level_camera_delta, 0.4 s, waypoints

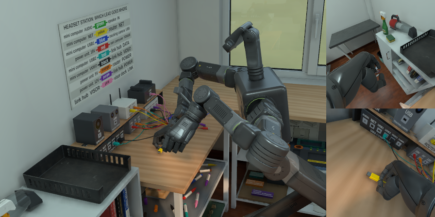R -57 910 1672, -6 99 -16, -93 0 36, 0, tips 18 38 106, 19 52 107, 6 43 66, -10 40 59, -21 40 54. L -14 639 1179, -34 91 23, 57 0 82, 7, tips 17 -31 107, 18 -62 108, 6 -43 74, -10 -40 66, -22 -39 60. Base. Camera 907, -2 38 92, 100 6 0

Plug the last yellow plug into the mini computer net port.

R500481500500499500500t502514492i503487491m500501497r500501497l500501498 L500500500500500500499t500500500i500499500m500500499r500500500l500500500 B500500501
